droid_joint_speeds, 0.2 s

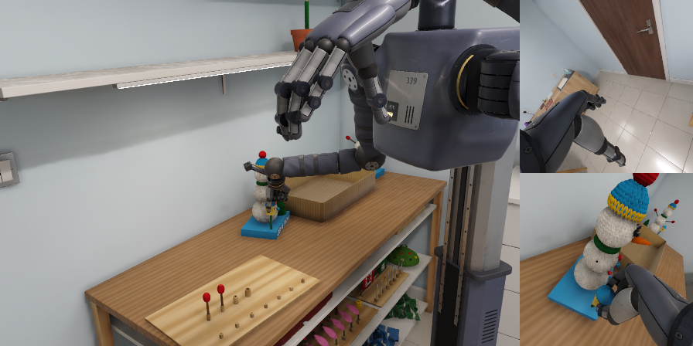R joints -24 22 33 95 -8 -82 108, 208 -631 881, 17 -13 -98, -61 -79 0, 15, tips 15 26 124, 15 67 125, 6 44 67, -10 41 60, -22 41 55. L joints 89 72 -49 114 82 -98 37, 470 351 1399, 0 0 -100, -100 0 0, 96, tips 15 12 123, 21 -106 124, 4 -106 125, -13 -107 122, -28 -104 102. Torso joints 894. Camera 694 764 1489, -29 -91 -30, -95 32 -5

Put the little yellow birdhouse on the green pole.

[0.00, 0.00, 0.00, -0.01, 0.00, 0.01, 0.00, 1.00, 0.002, 0.016, -0.003, 0.002, -0.017, -0.005, 0.000, -0.001, -0.012, 0.000, 0.006, -0.014, -0.002, 0.002, -0.008, 0.00, 0.01, 0.00, 0.01, 0.00, 0.00, 0.00, 0.00, 0.000, 0.000, 0.000, 0.000, 0.000, 0.000, 0.000, 0.000, 0.000, 0.000, 0.000, 0.000, 0.000, 0.000, 0.000, 0.000]
